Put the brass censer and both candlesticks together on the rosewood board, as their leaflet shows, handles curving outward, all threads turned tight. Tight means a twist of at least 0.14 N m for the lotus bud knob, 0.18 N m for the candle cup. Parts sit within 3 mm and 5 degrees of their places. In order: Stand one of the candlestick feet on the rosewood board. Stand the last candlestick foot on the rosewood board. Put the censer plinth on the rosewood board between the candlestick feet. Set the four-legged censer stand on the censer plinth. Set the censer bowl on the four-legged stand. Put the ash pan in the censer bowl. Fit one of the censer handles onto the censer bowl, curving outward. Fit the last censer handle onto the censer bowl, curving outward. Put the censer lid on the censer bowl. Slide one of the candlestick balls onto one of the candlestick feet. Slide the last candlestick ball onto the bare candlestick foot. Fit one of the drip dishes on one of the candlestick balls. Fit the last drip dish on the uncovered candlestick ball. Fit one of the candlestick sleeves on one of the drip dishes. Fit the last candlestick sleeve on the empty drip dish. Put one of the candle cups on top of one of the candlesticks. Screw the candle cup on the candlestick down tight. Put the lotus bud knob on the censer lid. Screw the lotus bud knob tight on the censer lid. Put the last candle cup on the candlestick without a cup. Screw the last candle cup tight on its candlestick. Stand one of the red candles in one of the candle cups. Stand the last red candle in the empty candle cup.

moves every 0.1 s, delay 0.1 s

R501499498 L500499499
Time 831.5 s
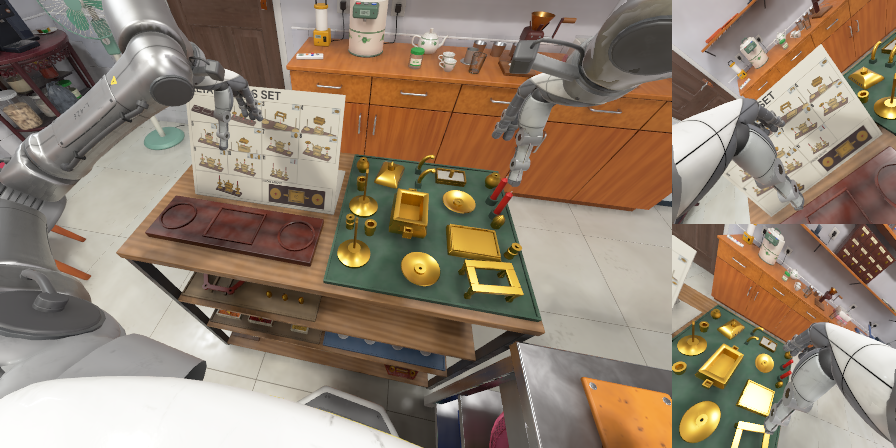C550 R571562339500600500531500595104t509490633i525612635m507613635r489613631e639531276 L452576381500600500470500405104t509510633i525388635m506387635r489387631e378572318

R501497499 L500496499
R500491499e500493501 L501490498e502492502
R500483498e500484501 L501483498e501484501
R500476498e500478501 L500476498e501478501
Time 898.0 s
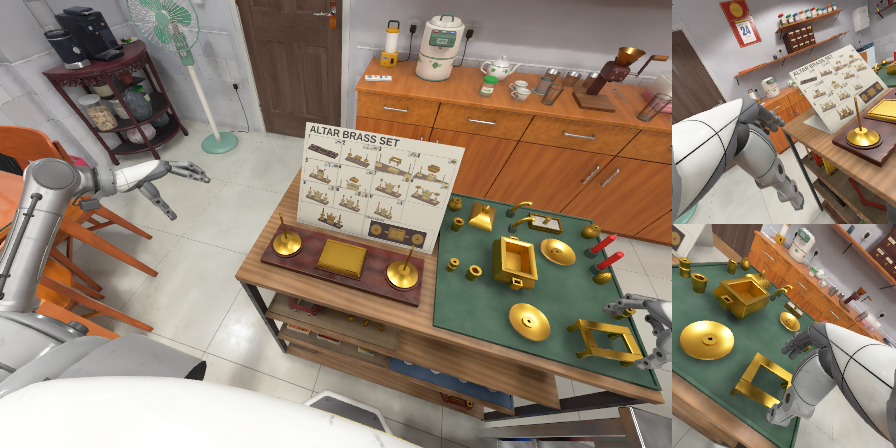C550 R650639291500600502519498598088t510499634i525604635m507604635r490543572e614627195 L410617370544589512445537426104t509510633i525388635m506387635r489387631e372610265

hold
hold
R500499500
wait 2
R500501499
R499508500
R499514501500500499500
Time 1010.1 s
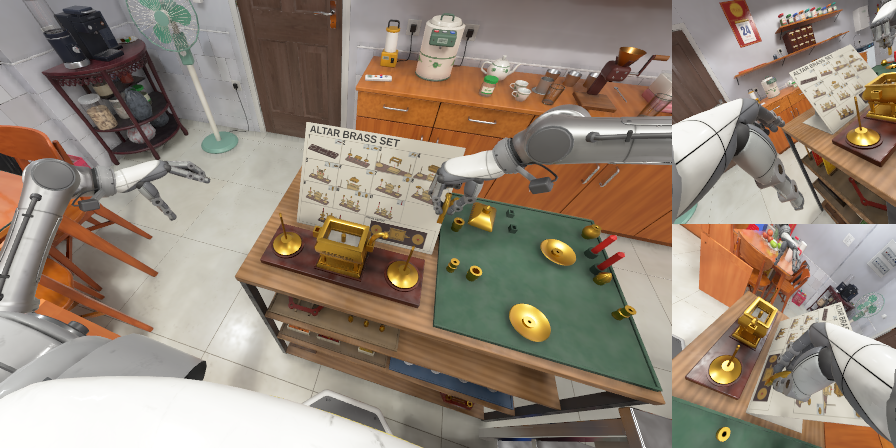C550 R563608351500600499407501537004t517538634i526561636m506557636r489547561e636523279 L410617370544589512445537426104t509510633i525388635m506387635r489387631e373610264

R469499496499481501500t497510497m500496498
R470499497499481500500t497510497e480513525
R470499498500481500500t497510497e478511525
R470499498500481500500t497510497e477512524
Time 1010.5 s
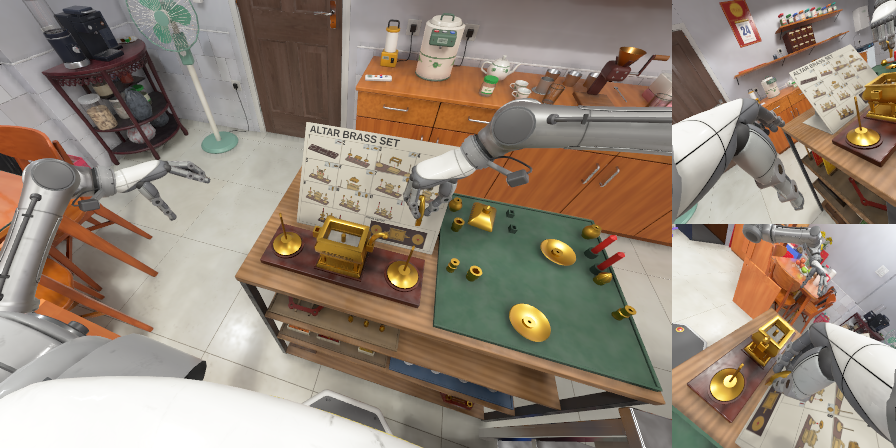C550 R549608349500600499400500509004t517538634i526560635m507557636r489547561e629529288 L410617370544589512445537426104t509510633i525388635m506387635r489387631e372610264

R470499498500481500500t497510497e475513524
R471499498500481500500t497510497e473513524
R471499499500481500500t497510497e470512524
R471499500500481500500t497510497e468511523
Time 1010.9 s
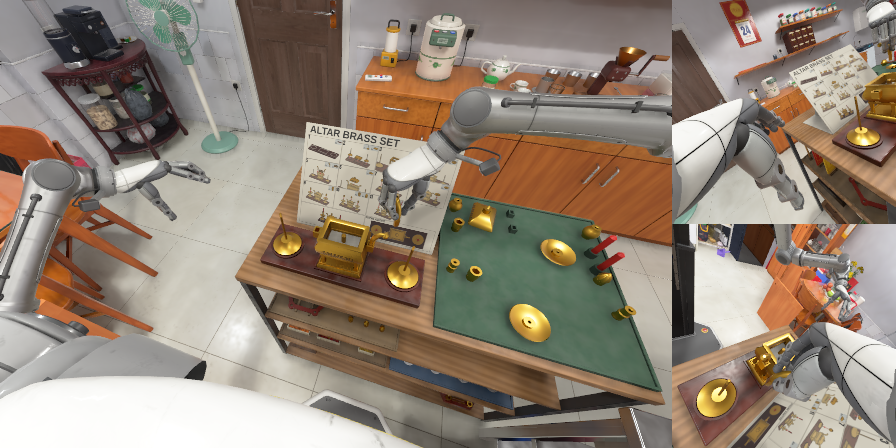C550 R536608349501600499402501481004t517538634i526560635m507557635r489547561e619534298 L410617370544589512445537426104t509510633i525388635m506387635r489387631e373610263

R471499501500481500500t497510497e465510523
R471499501500481500500t497510497e463509522
R471500501500481500500t497510497
R471499501500481500500t497510497
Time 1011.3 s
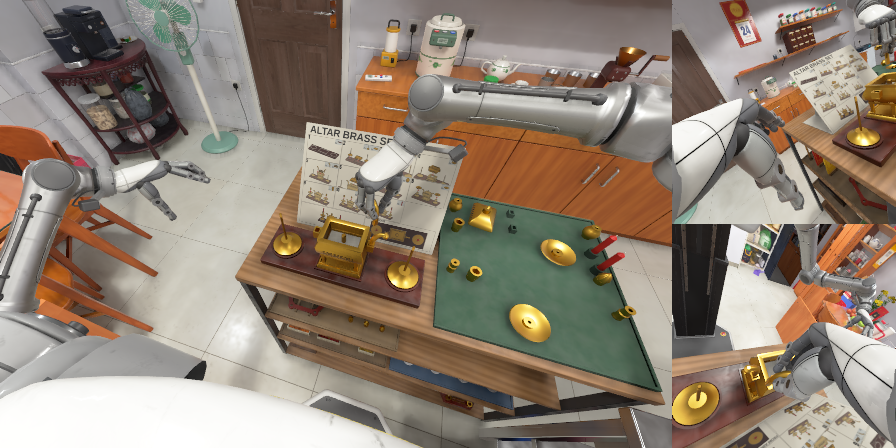C550 R524608350501600499411500454004t517538634i526560635m507557635r489547561e606538307 L410617370544589512445537426104t509510633i525388635m506387635r489387631e373610263

R471499501500482500500t497510497
R471499501500481500500t497510497
R471499501500481500500t497510497e453505513
R471499501500481500500t497510497e450503512
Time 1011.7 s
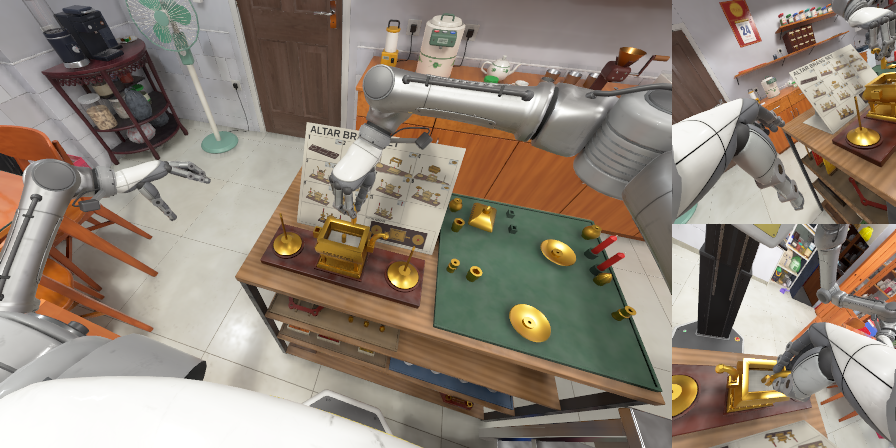C550 R511608351501600499428500431004t517538634i526560635m507557635r489547561e589542314 L410618370544589512445537426104t509510633i525388635m506387635r489387631e373610263

R471499501500481500500t497510497
R471500500500481500500t497510497i497492497
R472504500501482499500t497510497
R475509500501483499500t497510497
